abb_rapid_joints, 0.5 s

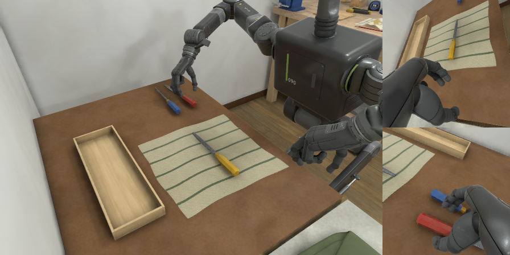R joints 64 107 -63 131 99 -35 25, 375 -334 57, -2 38 -92, 100 8 1, 56, tips 15 11 124, 24 82 125, 7 82 126, -10 40 66, -21 39 59. L joints 92 87 -60 126 115 -73 -20, 363 279 150, 0 0 -100, -50 87 0, 50, tips 15 -14 124, 24 -79 125, 6 -79 126, -10 -40 66, -21 -39 60. Torso joints 173. Base. Camera 843 542 619, -38 -70 -60, -87 50 -3
T_ROB_R: MoveAbsJ [63.9,107.0,-63.1,130.7,98.9,-34.8,24.8], vmax, fine, tool0;
T_ROB_R: g_MoveTo 56.3;
T_ROB_R: Set_thumb [15.1,10.9,124.3];
T_ROB_R: Set_index [24.1,82.1,125.4];
T_ROB_R: Set_middle [6.6,82.2,125.5];
T_ROB_R: Set_ring [-9.6,40.1,65.9];
T_ROB_R: Set_little [-21.4,38.8,59.5];
T_ROB_L: MoveAbsJ [91.7,87.5,-59.6,126.0,115.4,-72.7,-19.6], vmax, fine, tool0;
T_ROB_L: g_MoveTo 49.7;
T_ROB_L: Set_thumb [14.8,-14.4,124.2];
T_ROB_L: Set_index [23.8,-79.3,125.4];
T_ROB_L: Set_middle [5.9,-79.1,125.8];
T_ROB_L: Set_ring [-9.8,-40.4,66.2];
T_ROB_L: Set_little [-21.3,-39.2,59.8];
Set_torso [172.9];
Set_base [0.0,0.0,0.0];

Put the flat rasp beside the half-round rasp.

T_ROB_R: MoveAbsJ [62.9,106.5,-64.2,130.6,97.3,-33.5,24.6], vmax, fine, tool0;
T_ROB_R: g_MoveTo 56.2;
T_ROB_R: Set_thumb [15.2,11.0,124.3];
T_ROB_R: Set_index [24.1,82.3,125.4];
T_ROB_R: Set_middle [6.6,82.3,125.5];
T_ROB_R: Set_ring [-9.6,40.1,66.0];
T_ROB_R: Set_little [-20.7,39.5,59.7];
T_ROB_L: g_MoveTo 50.1;
T_ROB_L: Set_thumb [15.2,-14.0,123.9];
T_ROB_L: Set_index [23.7,-79.9,125.1];
T_ROB_L: Set_middle [5.8,-79.3,125.8];
T_ROB_L: Set_ring [-9.8,-40.4,66.3];
T_ROB_L: Set_little [-21.1,-39.2,59.9];
Set_base [0.0,-0.1,0.0];
